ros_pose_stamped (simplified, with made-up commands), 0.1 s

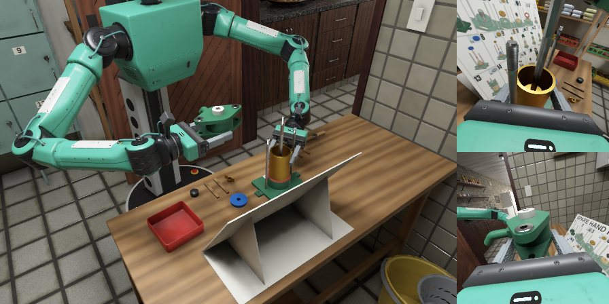R 627 -229 323, 21 98 0, 98 -21 -1, 76. L 674 -1 118, 26 -90 -34, -96 -27 -1, 71. Base. Camera 1154 -719 768, -57 57 -59, 72 69 -3
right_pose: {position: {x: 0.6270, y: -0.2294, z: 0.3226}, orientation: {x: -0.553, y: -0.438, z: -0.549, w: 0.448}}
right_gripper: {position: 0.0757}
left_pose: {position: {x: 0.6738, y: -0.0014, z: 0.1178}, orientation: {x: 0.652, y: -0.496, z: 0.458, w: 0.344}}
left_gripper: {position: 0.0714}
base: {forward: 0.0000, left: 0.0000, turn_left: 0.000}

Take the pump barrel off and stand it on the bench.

right_pose: {position: {x: 0.6268, y: -0.2293, z: 0.3245}, orientation: {x: -0.552, y: -0.437, z: -0.550, w: 0.450}}
right_gripper: {position: 0.0598}
left_pose: {position: {x: 0.6743, y: -0.0015, z: 0.1256}, orientation: {x: 0.652, y: -0.496, z: 0.459, w: 0.344}}
left_gripper: {position: 0.0596}
base: {forward: -0.0001, left: -0.0001, turn_left: 0.000}
